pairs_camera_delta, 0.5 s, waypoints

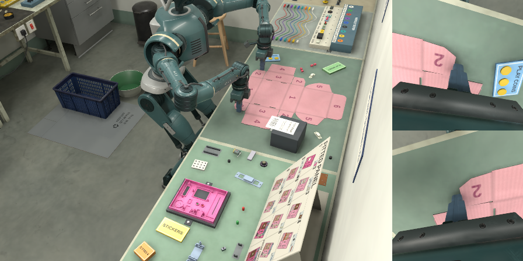R 194 -96 1672, 6 74 67, 41 -63 66, 0. L 340 -322 1906, 6 73 68, 41 -64 65, 0. Base. Camera 1082, -6 -74 -67

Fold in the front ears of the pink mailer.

R: position x=+3 y=-28 z=-10 rotation rx=+0.6 ry=+0.4 rz=-0.1 | L: position x=-7 y=-13 z=-26 rotation rx=-0.6 ry=+0.0 rz=+0.0 | base forward=-1 left=+0 turn_left=+0.0
